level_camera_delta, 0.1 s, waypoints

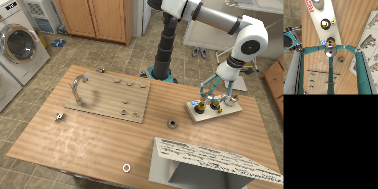R 352 532 392, -1 100 0, -52 -1 -85, 41, tips 0 -27 199, 23 14 199, -23 14 199. Base. Camera 698, 4 81 59, 100 -5 0

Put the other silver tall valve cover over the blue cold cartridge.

R500538499500499499485t500514497i479487492m521489493 B499499500
